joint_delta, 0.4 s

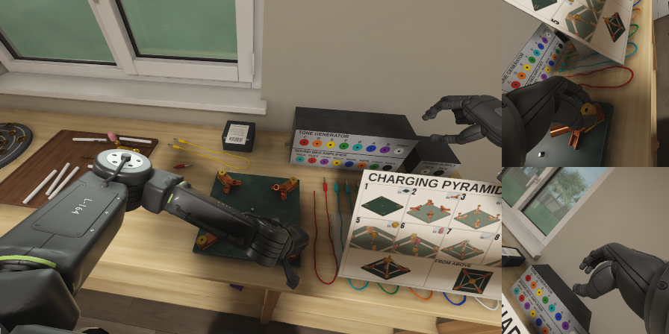R joints 86 92 -81 126 64 -19 30, 511 -290 371, 58 27 -76, 69 32 64, 28, tips 13 19 105, 20 59 105, 5 60 105, -8 34 55, -18 33 50. L joints 70 19 -110 117 24 -62 73, 363 -70 52, 0 0 -100, -71 70 0, 18, tips 13 -23 105, 20 -53 105, 5 -55 106, -8 -36 47, -19 -35 43. Torso joints 740. Base. Head 8 48. Camera 131 9 629, 66 9 -74, 14 -99 0

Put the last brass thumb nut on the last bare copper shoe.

R500500500500500500500500t500500500i500499500r500500499l500500500 L491499497490490506499485t502489498i499504499m501506498r500500500l500500500 B500500500 E501500
